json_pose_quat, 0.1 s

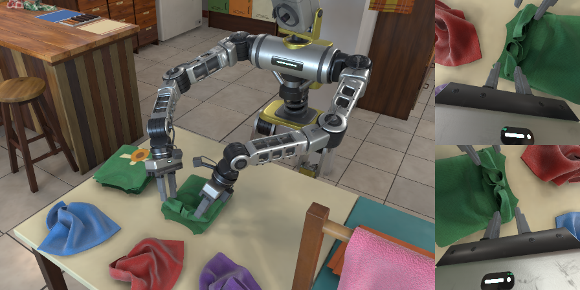R 639 -121 890, 31 36 -88, 95 -11 29, 30. L 638 1 890, 32 -35 -88, -95 -13 -29, 30. Base. Camera 1278 468 1659, -70 -45 -56, -55 84 1
{"right": {"position": [0.639, -0.121, 0.890], "rotation": [0.024, -0.703, -0.668, -0.243], "gripper": 0.030}, "left": {"position": [0.638, 0.001, 0.890], "rotation": [0.019, 0.711, -0.659, 0.243], "gripper": 0.030}, "base": [0.000, 0.000, 0.000]}

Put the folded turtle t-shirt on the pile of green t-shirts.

{"right": {"position": [0.654, -0.117, 0.894], "rotation": [-0.008, -0.701, -0.659, -0.274]}, "left": {"position": [0.653, -0.002, 0.895], "rotation": [-0.014, 0.709, -0.650, 0.274]}}
